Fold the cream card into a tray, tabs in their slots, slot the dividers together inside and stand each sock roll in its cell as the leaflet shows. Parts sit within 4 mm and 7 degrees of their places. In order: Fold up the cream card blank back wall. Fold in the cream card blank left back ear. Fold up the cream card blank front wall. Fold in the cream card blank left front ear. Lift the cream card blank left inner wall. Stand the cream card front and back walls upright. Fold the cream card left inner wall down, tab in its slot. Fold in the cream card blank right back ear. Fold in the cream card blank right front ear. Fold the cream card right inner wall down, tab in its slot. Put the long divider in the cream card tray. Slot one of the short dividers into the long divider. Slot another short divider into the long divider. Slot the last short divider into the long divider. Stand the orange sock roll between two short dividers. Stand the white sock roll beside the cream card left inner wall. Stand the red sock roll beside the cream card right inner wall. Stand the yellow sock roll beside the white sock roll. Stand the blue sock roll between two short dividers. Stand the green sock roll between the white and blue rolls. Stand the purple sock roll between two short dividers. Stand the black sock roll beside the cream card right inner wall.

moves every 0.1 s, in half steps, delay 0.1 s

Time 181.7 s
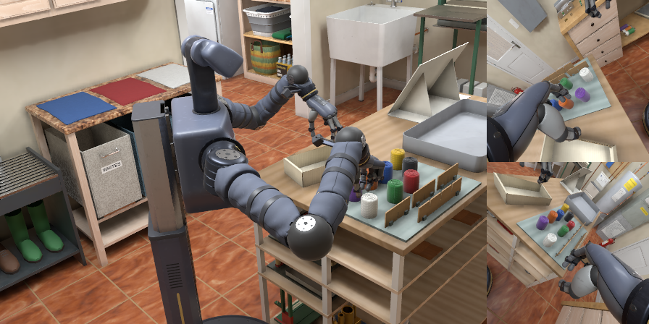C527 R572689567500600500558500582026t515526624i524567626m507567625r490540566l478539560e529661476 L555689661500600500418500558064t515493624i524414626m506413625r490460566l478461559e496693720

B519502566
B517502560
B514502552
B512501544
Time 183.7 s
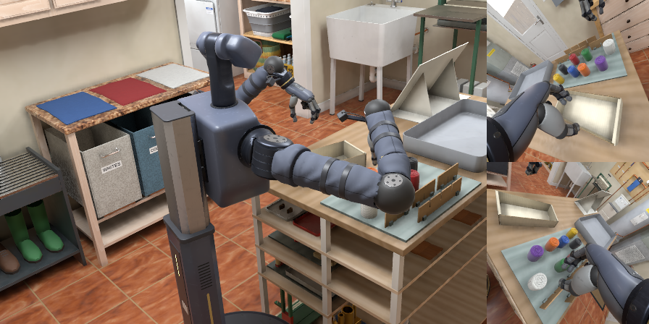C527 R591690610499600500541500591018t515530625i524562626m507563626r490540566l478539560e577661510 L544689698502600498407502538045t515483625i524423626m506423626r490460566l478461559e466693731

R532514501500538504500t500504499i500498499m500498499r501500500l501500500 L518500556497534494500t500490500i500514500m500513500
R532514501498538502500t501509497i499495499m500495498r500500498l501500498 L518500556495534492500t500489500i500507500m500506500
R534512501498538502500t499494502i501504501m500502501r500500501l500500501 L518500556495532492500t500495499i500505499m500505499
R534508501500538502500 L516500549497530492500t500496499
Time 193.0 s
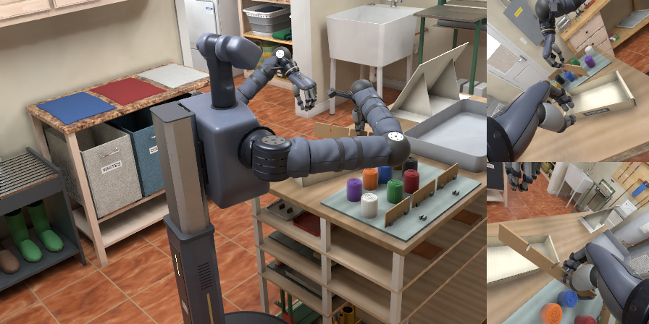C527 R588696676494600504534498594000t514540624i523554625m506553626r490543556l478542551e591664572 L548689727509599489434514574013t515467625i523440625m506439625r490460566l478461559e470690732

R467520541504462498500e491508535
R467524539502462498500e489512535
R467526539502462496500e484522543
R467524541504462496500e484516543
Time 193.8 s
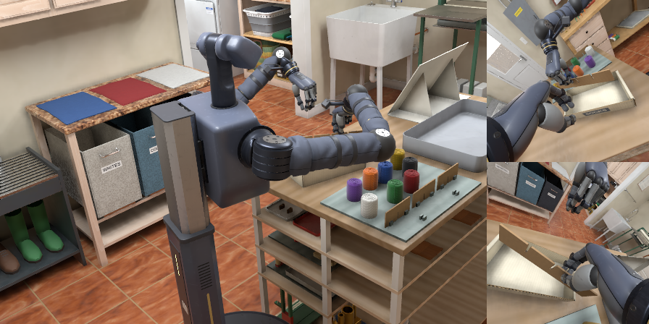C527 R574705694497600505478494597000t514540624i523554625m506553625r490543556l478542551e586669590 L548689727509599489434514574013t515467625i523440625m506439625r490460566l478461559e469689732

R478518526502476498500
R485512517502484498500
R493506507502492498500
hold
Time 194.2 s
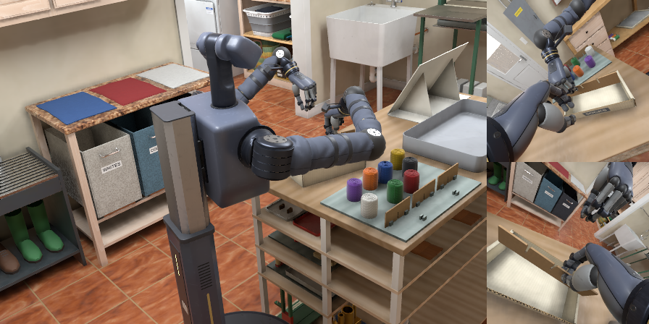C527 R570710700497600506460493591000t514540624i523554625m506554625r490543556l478542551e581672598 L548689727509599489434514574013t515467625i523440625m506439625r490460566l478461559e469689732

hold
hold
R500512498496496500500
R498522498492492497500
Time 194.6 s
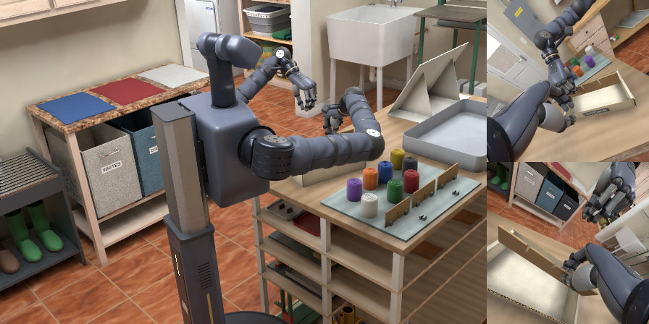C527 R569710700497600506459493591000t514540624i523554625m506554625r490543556l478542551e581672598 L548689727509599489434514574013t515467625i523440625m506439625r490460566l478461559e469689732

R498526498
R500524500496498498500
R500526500
R498528500500500500500
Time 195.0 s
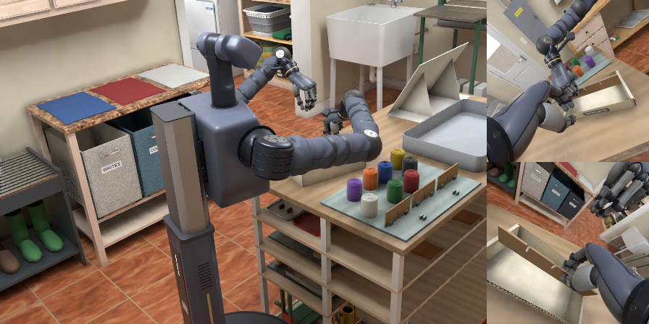C527 R569716700499600502455498589000t514540624i523554625m506554625r490543556l478542551e580674600 L548689727509599489434514574013t515467625i523440625m506439625r490460566l478461559e469689732

R500538500
R502548498
R500550498
R500542500e494516500
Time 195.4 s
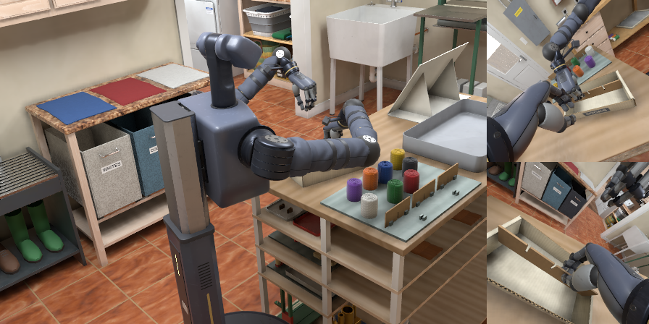C527 R569724700498600502455497589000t514540624i523554625m506554625r490543556l478542551e578678600 L548689727509599489434514574013t515467625i523440625m506439625r490460566l478461559e469689732

R500532500e496508502
R500522500
R500512500
hold
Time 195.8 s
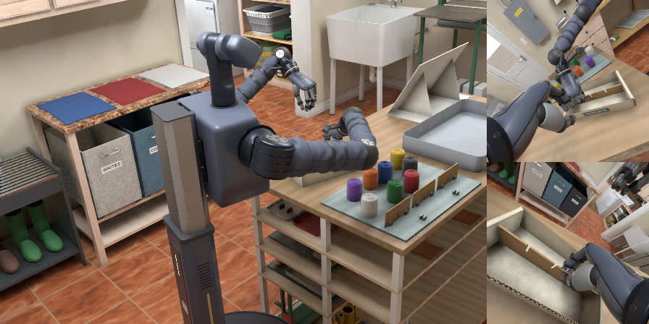C527 R569731700498600502455497589000t514540624i523554625m506554625r490543556l478542551e577681600 L548689727509599489434514574013t515467625i523440625m506439625r490460566l478461559e469689732

R500500498
hold
Rt500510496i500495498m500494497
Rt500503499i500498499m500498499
Rt500499500i500501500m500501500
Rt500498500i500502500m500502500
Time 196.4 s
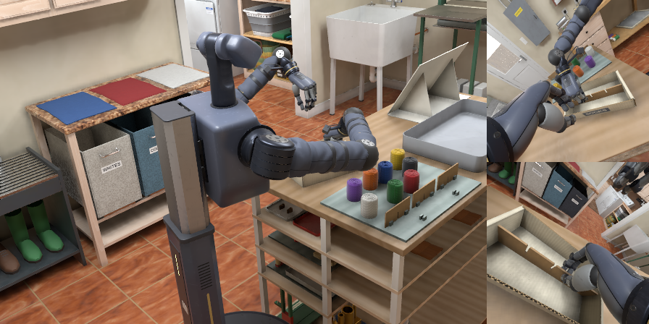C527 R569731700499600502455497589001t514539624i524555625m506554625r490543556l478542551e577681600 L548689727509599489434514574013t515467625i523440625m506439625r490460566l478461559e469689732

Rt500497500i500504500m500503500
Rt500496500i499505500m500504500
Rt500495500i500505500m500506500r500498503l500499504
Rt501496500r500497504l500499503
Rr500498506l501498506
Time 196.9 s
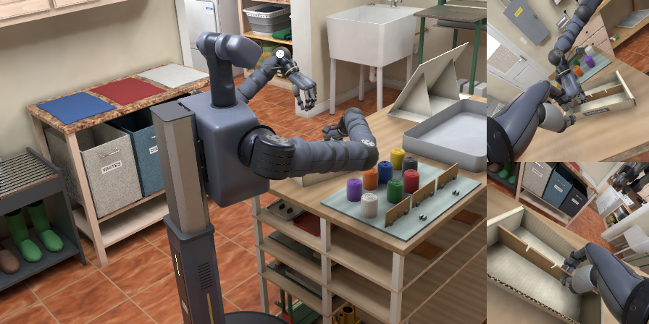C527 R569731700499600502455497589010t514534624i523560625m506559625r490543557l478541551e577681600 L548689727509599489434514574013t515467625i523440625m506439625r490460566l478461559e469689732

Rl500500503
R500496500l500500503 L502500496
R500476500r500500502l500500502 L514504475
R500454498r500500502 L528508450
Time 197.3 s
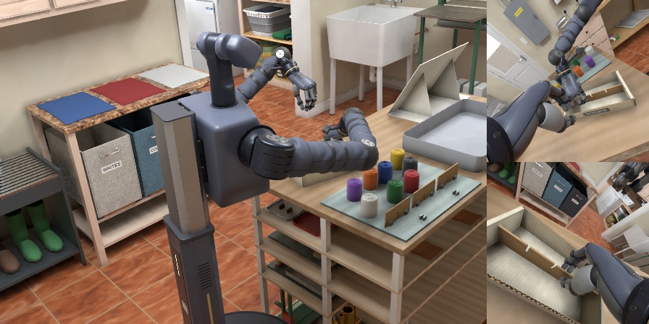C527 R569731700499600502455497589014t515532624i524561625m506562625r490541562l478540557e577681600 L548689727509599489434514574013t515467625i523440625m506439625r490460566l478461559e469689732

R511438485500498500500r500500502 L540514427
R525434468r500500502l500500501 L547516414
R543454443500496500500 L552516406
R558478423500494500500e534494431 L552514404
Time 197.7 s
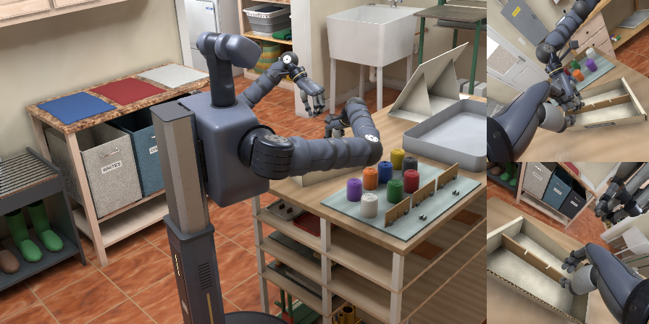C527 R572719697499600502455497589014t515532624i524561625m506562625r490540565l478540558e581676597 L555692713509599489434514574013t515467625i523440625m506439625r490460566l478461559e475693729

R565492411498494500500r500500501e532498424 L554512404
R567494411498494500500l501499501e526500426 L552510406
R565496413498492500500e522498432 L552508406
R565496413500492502500e518498431 L552506406
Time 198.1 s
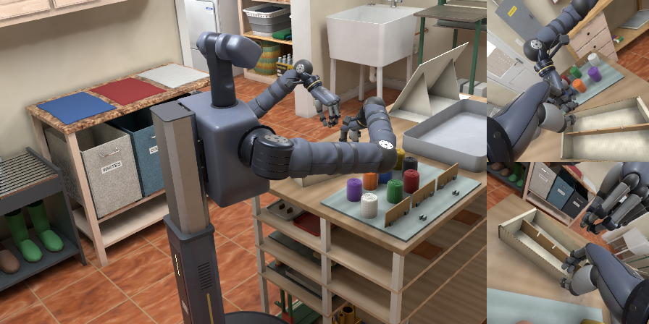C527 R585716679499600502451498587014t515532624i524561625m506562625r490540566l478540559e587675581 L567695692509599489434514574013t515467625i523440625m506439625r490460566l478461559e486696723

R565494413500494500500 L552504406
R565494411498494500500 L552502404
R565494413498494500500 L552502404
R565494413498494500500 L552504406
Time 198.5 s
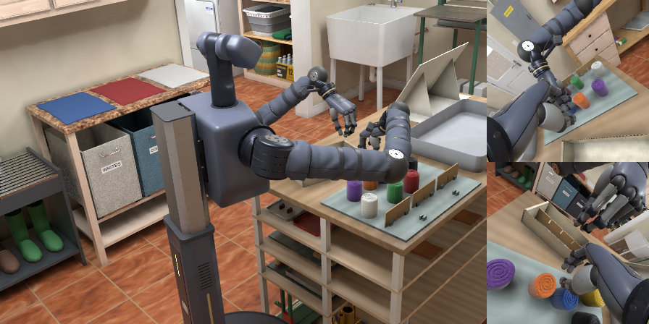C527 R598715660499600502447498585014t515532624i524561625m506562625r490540566l479539560e590675567 L578696672509599489434514574013t515467625i523440625m506439625r490460566l478461559e499697715

R565496413498492500500 L552504406
R565496413498494500500e504486456 L552504406e556484454
R565494413498494500500e501484460 L552508406e551476460
R565492413498494500500e501486466 L552514408500500498500
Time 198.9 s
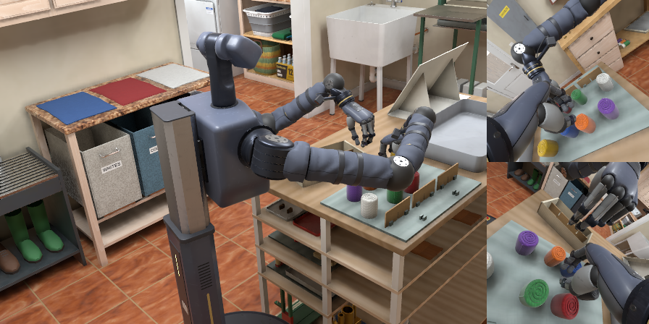C527 R614714639499600501442499582014t515532624i524561625m506562625r490540566l479539560e591673554 L590697649509599489434514574013t515467625i523440625m506439625r490460566l478461559e514694703

R565494413498494500500e500488472 L550520408
R565494413500494500500e502486478 L550526410
R565494413500492500500e501484486 L552532410
R565494415498492500500 L549538412e536478449
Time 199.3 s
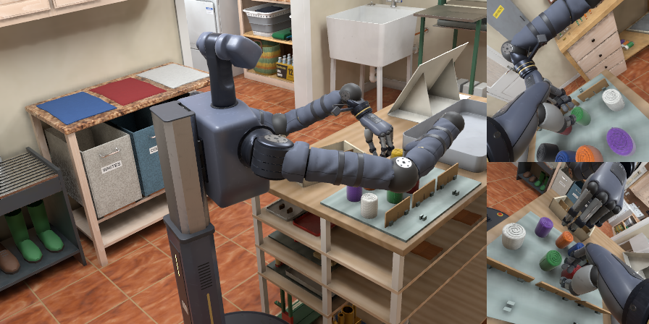C527 R628712620499600501439499579014t515532624i524561625m506562625r490540566l479539560e591670548 L601701630509599490435514574013t515467625i523440625m506439625r490460566l478461559e523692689

R563496417498494498500 L545542415e535460465
R556496424498496498500 L542538427e535452469
R543496441498496500500 L533532442e526462472
R531496460498496500500 L523522460e518474477
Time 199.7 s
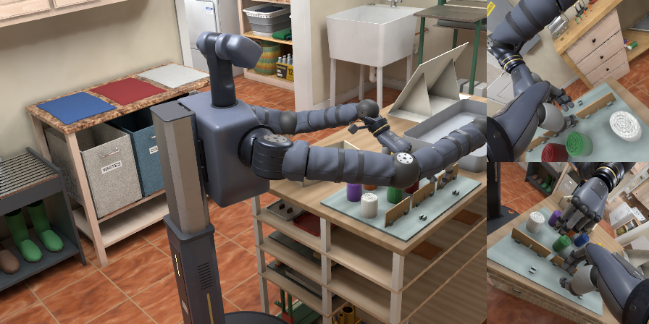C527 R639712605500600501436499576014t515532624i524561625m506562625r490540566l479539560e591667549 L609709614509599490435513574013t515467625i523440625m506439625r490460566l478461559e529686683

R522498474 L514512481e509484489
R516498481 Le502494498
R509498489
L498498500500500500500
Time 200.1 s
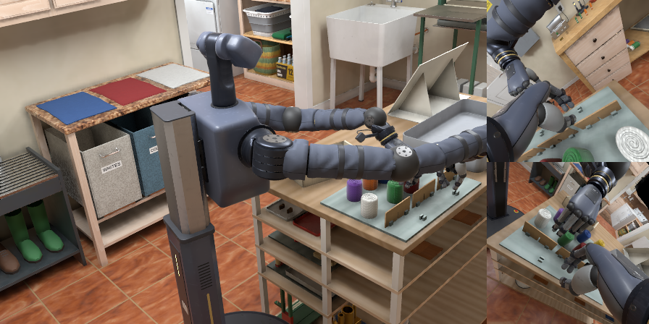C527 R644711598500600501434499575014t515532624i524561625m506562625r490540566l479539560e592665553 L613712608509599490435514574013t515467625i523440625m506439625r490460566l478461559e532681680

hold
hold
L500524500e498504502
L500546500e498504506
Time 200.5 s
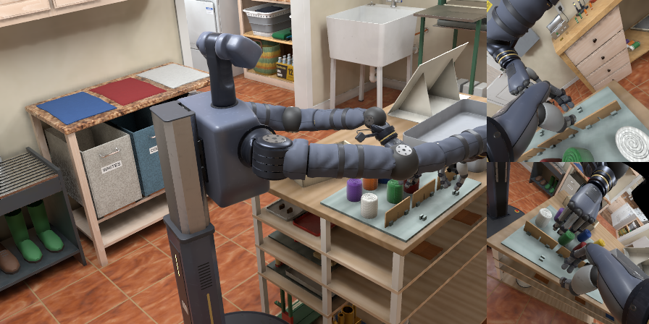C527 R645711597500600500434500575014t515532624i524561625m506562625r490540566l479539560e592664554 L612712608509599490435514574013t515467625i523440625m506439625r490460566l478461559e532681680

L500552500e498502506
L502546502e500498506
L500542502e500496506
L500536502e500494506
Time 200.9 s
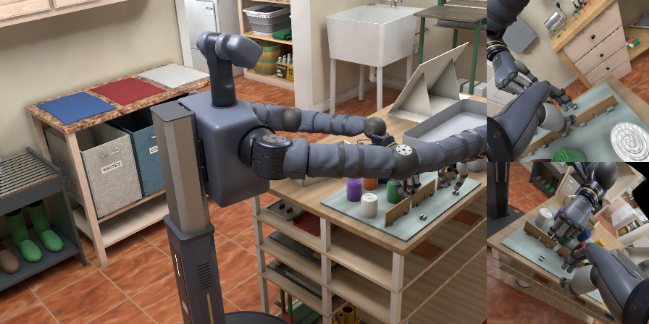C527 R645711597500600500434500575014t515532624i524561625m506562625r490540566l479539560e592664554 L613722608509599490435514574013t515467625i523440625m506439625r490460566l478461559e531682681

L500532500e502492502
L500528500e502492500
L498518500e502496500
hold
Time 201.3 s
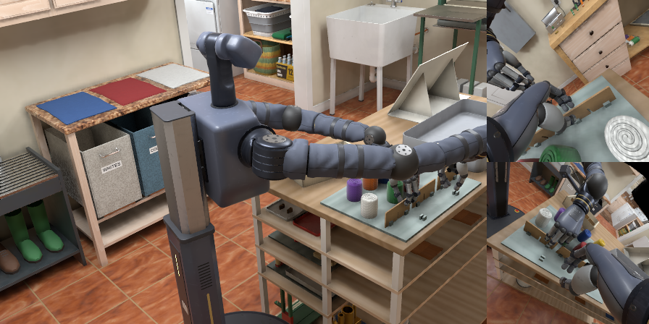C527 R645711597500600500434500575014t515532624i524561625m506562625r490540566l479539560e592664554 L613729608509599490435514574013t515467625i523440625m506439625r490460566l478461559e532680681

hold
L500498500
Rm500499500 Lt500495500i500503501m500503501
Rt500505499i500498500m500497499r500500499l500500499 Lt500494500m500504501
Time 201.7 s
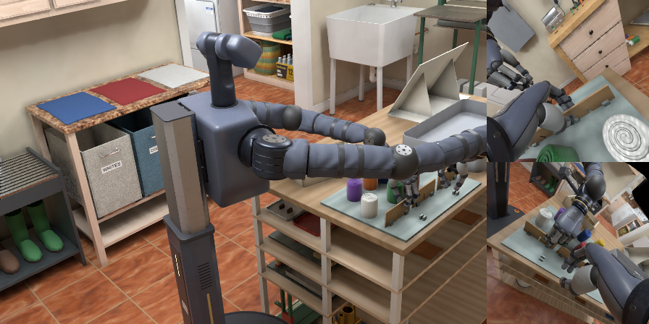C527 R645711597500600500434500575014t515532624i524561625m506562625r490540566l479539560e592664554 L613730608509599490435514574013t515467625i523440625m506439625r490460566l478461559e532680681

Rt500499500i500501500m500499500r500499500l500501500 Lt500494500i500505500m500504500
Rt500500501i500499500r500499500l500501500 Lt500494500i500507500m500506500
Rr500500501l500500501 L500496500t500495500i500506500m500506500
Rr500501500 L500476500t500499500i500502500
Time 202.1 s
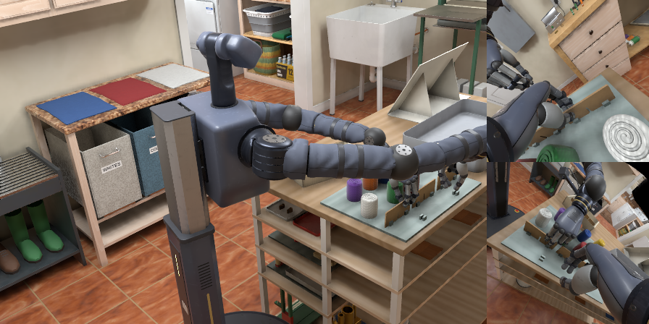C527 R645711597500600500434500575013t515533625i524561625m506560625r490540566l479540560e592664554 L613730608509599490435514574002t515461625i524445626m506444626r490460566l478461559e532680681

R498500504 L500450500t501492497i499503498m500502498
R486500521t500500499 L498424502t501486495i499505498m500503497r500500497l501500498e511444515
R474500542 L494410505500498500500t502481493i498507497m500505496e508426525
R463502565 L478416528500490502500t502483494i498508497r500500497l501500497e494440546
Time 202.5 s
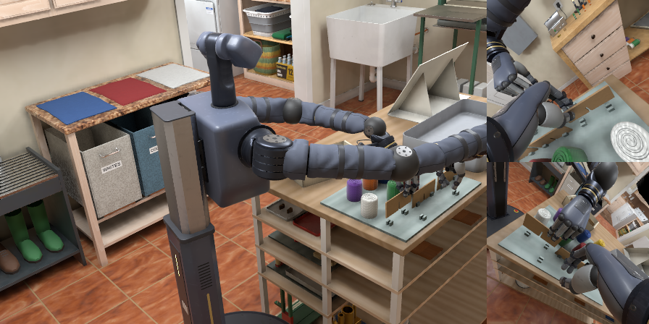C527 R642711602500600500434500575012t515533624i524560625m506560625r490541566l479539560e592666552 L612715608510599490434514574000t515460625i524445626m506445625r490460564l479461558e533670685

R455502581 L457434555500480502500i498509496m499507496r500500497l501500497e474462574
R453500584 L442464576500470502500r500500497e456478593
R456500577 L433490585500466502500r500500497l500500498e448488592
R467500558 L431504589500464504500i498508497m500507497r500500497l500500498e441492589
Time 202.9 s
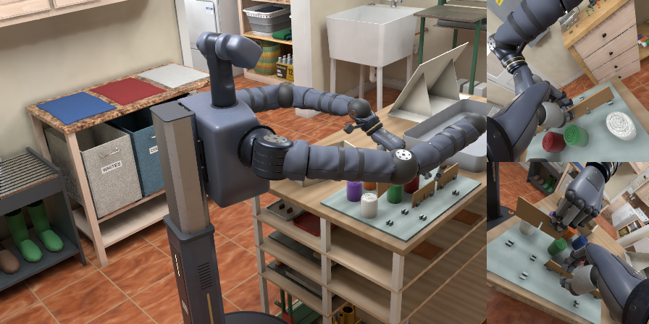C527 R634712617500600500434500575013t515533624i524560625m506560625r490541566l479539560e592668554 L603706620510599491423513562000t515459625i524446626m506445625r490460561l479461555e528665697

R477502538 L431506587502464504500
R488502519 L431504587502464504500r500499497l500499498
L431504587502464504500
L431506589502462504500
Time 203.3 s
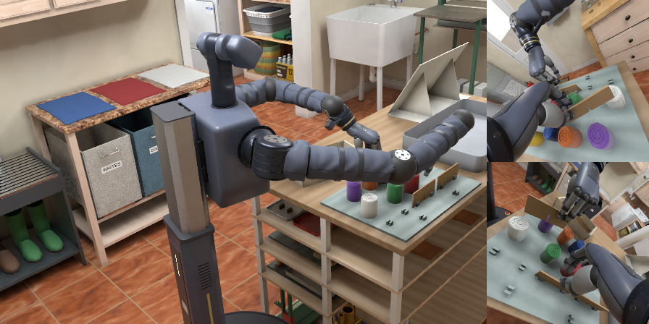C527 R630712624500600500434500575013t515533624i524560625m506560625r490541566l479539560e592669556 L589707639511599494409512540000t515459625i523445626m506445625r491459558l479460553e515664715

L431506589502462502500r499499499l500499499
L431506589502462502500e424500552
L431506589500462504500e422496546
L431506589500462504500r500498499l500499499e421498540
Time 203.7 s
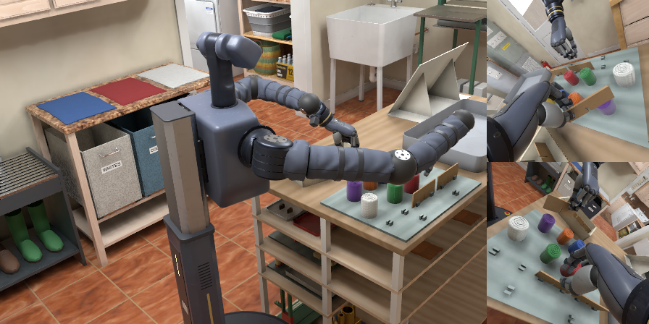C527 R630712624500600500434500575013t515533624i524560625m506560625r490541566l479539560e592669556 L574708658511599497401511513000t515459625i523445626m506445625r490458557l478459552e499665728

L431506589502464504500e417496537
L431506589502464504500
R500498500 L431506589502464504500
L433506587502464504500
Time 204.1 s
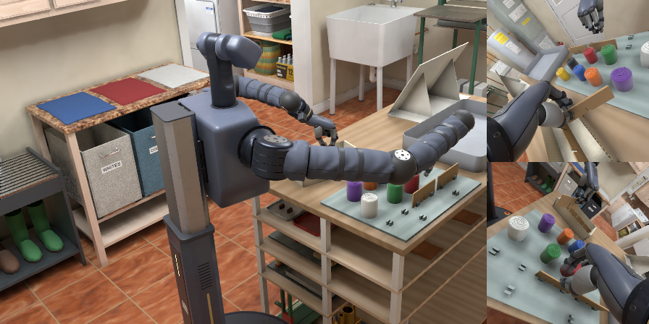C527 R630712624500600500434500575013t515533624i524560625m506560625r490541566l479539560e592669556 L559709677509600500401509486000t515459625i523445626m506445625r490457556l478458551e481664736

L435504583502466504500
L446504568500472504500
L462504549500480502500
L473502534502486502500e464490503
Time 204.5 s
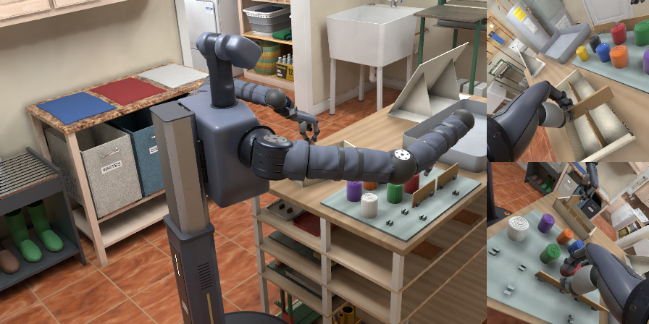C527 R630712624500600500434500575013t515533624i524560625m506560625r490541566l479539560e592669556 L547710693507600502407508464000t515459625i523445626m506445625r490457556l478458551e463664740

L482502523502490502500
L491500513
hold
hold
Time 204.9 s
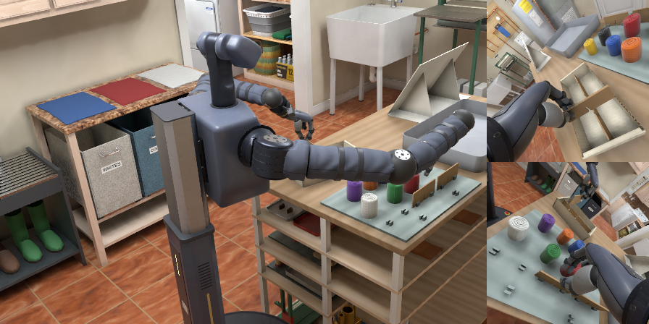C527 R630712624500600500434500575013t515533624i524560625m506560625r490541566l479539560e592669556 L544710697507600503409507459000t515459625i523445626m506445625r490457556l478458551e457662740

hold
R500522500500498500500 L498514500500498500500
R500544502 L496528500498498500500
R498554502 L498532498498498500500
R500546502500500498500 L500526500
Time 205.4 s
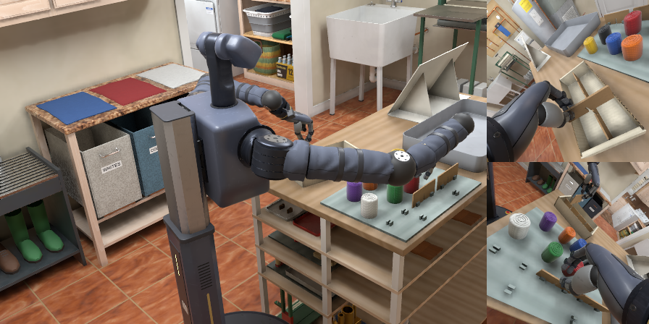C527 R630716624500600500434500575013t515533624i524560625m506560625r490541566l479539560e591671557 L543713697506600502409507458000t515459625i523445626m506445625r490457556l478458551e457664740

R500540500 L500520498
R500534500 L498518500
R498534500
R500530500 L500504500
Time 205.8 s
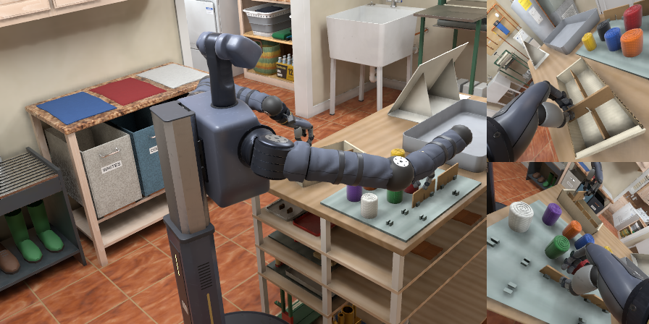C527 R630725624500600500434500575013t515533624i524560625m506560625r490541566l479539560e590675558 L543718697507600502410507458000t515459625i523445626m506445625r490457556l478458551e457666740

R500518500
hold
hold
hold
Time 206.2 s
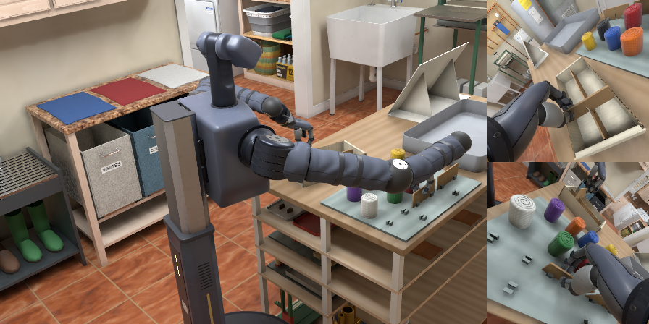C527 R630730624500600500434500575013t515533624i524560625m506560625r490541566l479539560e590677558 L543718697507600502410507458000t515459625i523445626m506445625r490457556l478458551e457666740

L498514500498500500500
L498528500
L498530500
L498524500
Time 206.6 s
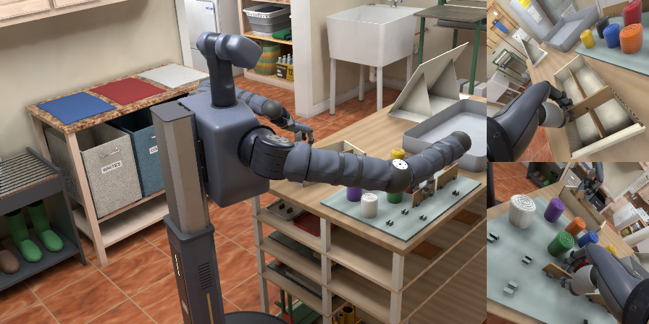C527 R630729624500600500434500575013t515533624i524560625m506560625r490541566l479539560e590677558 L543722697506600501410506458000t515459625i523445626m506445625r490457556l478458551e456667740

L500518500
L500518500
L500522500
L500526500
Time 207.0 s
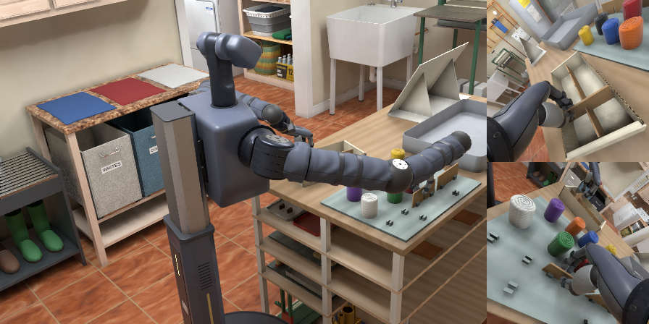C527 R630729624500600500434500575013t515533624i524560625m506560625r490541566l479539560e590677558 L543727697507600501410506458000t515459625i523445626m506445625r490457556l478458551e456670739

L500526500
L500524500e502504500
L500514498
hold
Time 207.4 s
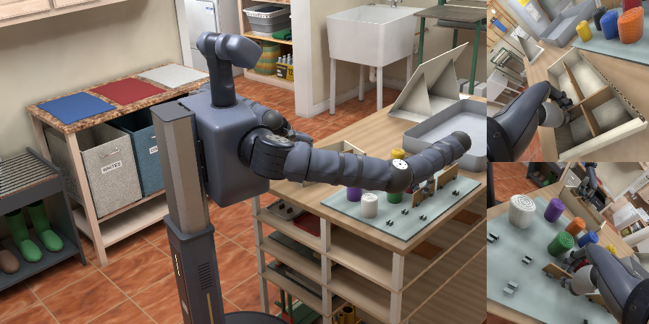C527 R630729624500600500434500575013t515533624i524560625m506560625r490541566l479539560e590677558 L543731697507600501410507458000t515459625i523445626m506445625r490457556l478458551e457671739

hold
hold
Rt500504500i500496500m500495500 Lt501492498i499504499m500504499
L498502500t501500500i500501500m500501500
Ri500495500m500495500 Lt500502500i500498500m500498500
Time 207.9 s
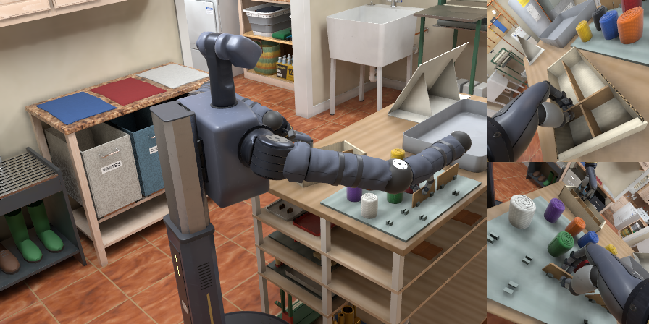C527 R630729624500600500434500575009t515534624i524559625m506558626r490541566l479539560e590677558 L543731697507600501410507458000t515460625i523445626m506445626r490457556l478458551e457671739

Rt500504500i500495500m500494500 Lt500503500i500497500m500497500
Ri500495500m500495500 Lt500503500i500496500m500496500
Rt500504500i500495500 Lt500507500i500494500m500493500r500501502l500501501
Rt500504498i499499499m499498498r500500499l500500499 Lm500496500r500504504l501502505
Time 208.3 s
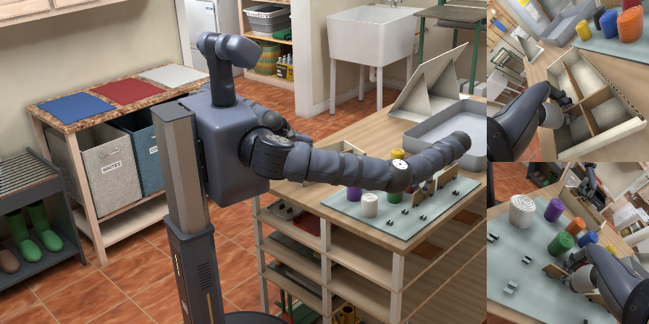C527 R630729624500600500434500575002t515537625i524553626m507553626r490541566l479539560e590677558 L543732697507600501410506458007t515463625i524442626m506441626r490457556l478458551e457671739

Rt501510496i499497498m499496497r500500497l501500497 Li500498500r500501505l500501503
Rt502515494i498495497m499494496 Lr500501503l501502506
Rt502513496r500500497 Lr500499505
R500486500m500493497r500500497l501500497 L500488500
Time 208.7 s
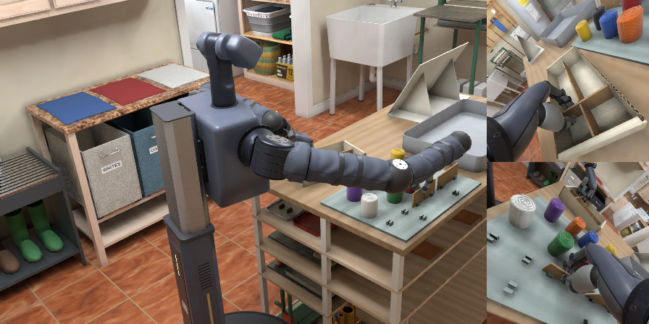C527 R630729624500600500434500575000t515538624i524553625m506553625r490540564l479539557e590677558 L543732697507600501410506458015t515468625i524438626m506438626r490459561l478460556e457671739

R500464500 L500466500l500500502
R500436500r500500497e507468491 L497446508r500500502
R498416500r500500497l500500498e509458491 L488434519l500500501
R489406509500506500500 L477440540r500501501
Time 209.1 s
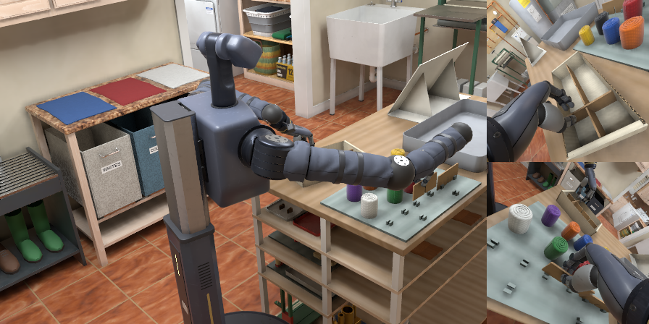C527 R631718624501600500434500575000t515538624i523553625m507553625r491540560l479539555e591671557 L542722699507600501410507458015t515468625i524439626m506438626r490459565l478461559e454667740

R476408524500516500500r500501497l500500498 L460460567r500501501
R463424539500526500500 L451478586
R452446550502534500500 L448486592
R449466554502538500500r499501499l500501499 L448488592
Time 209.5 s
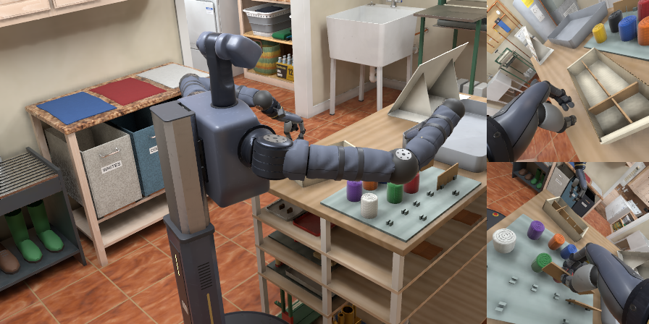C527 R625703630501600500445501583000t515538624i523553625m507553625r491541557l479539553e592667554 L534716713507600501410507458015t515468625i524439626m506438626r490460566l478461559e439662738

R449474554502540500500e499494482 L448490590
R449478554502540500500e501488488 L448490590
R447480556504538500500t501512496r500501499l500501499e500492494 L448488592
R445486558504538500500e502492504 L453488586
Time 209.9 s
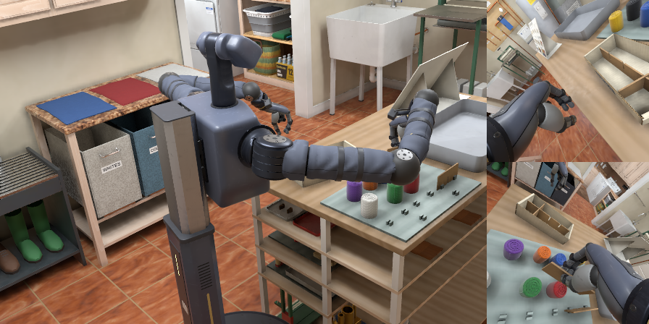C527 R614697642501600501471500596000t515538624i523553625m507553625r490542557l479540552e592666550 L524714732507600501410506458015t515468625i524439626m506438626r490460566l478461559e420657732

R447490556502540500500e501492508 L457490579
R449494556502540500500e503486516 L467492562
R449498554502538500500 L476494544
R447498554504538500500 L486498525
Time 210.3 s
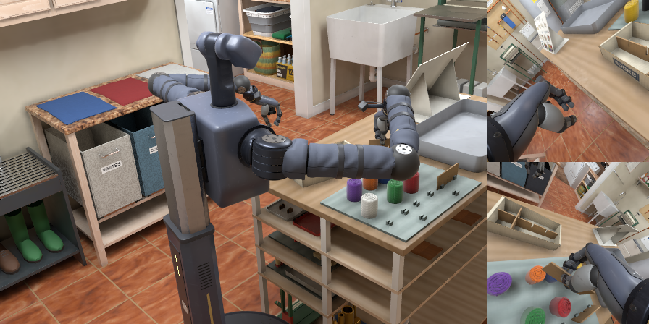C527 R602695656502600502502498600000t515539624i523553625m507553625r490542556l478541551e592663553 L515711749507600501410507458015t515468625i524439626m506438626r490460566l478461559e411654727

R447500554504540500500
R449500554502540500500 L498500502
R449500554502540500500
R449500556502538500500
